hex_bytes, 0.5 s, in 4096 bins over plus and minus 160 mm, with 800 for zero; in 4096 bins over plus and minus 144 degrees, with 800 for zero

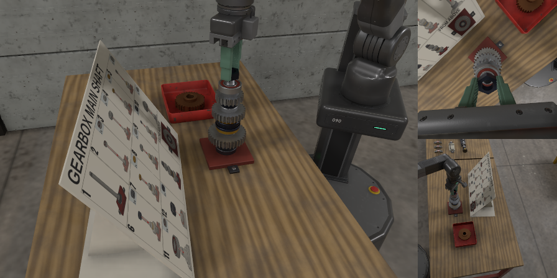R 50 316 638, 0 100 0, 45 0 89, 31. Base. Camera 537, 1 61 79, 100 -2 0

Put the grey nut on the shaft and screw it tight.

7FE7FD87A7FE7FE81DFEE800800800
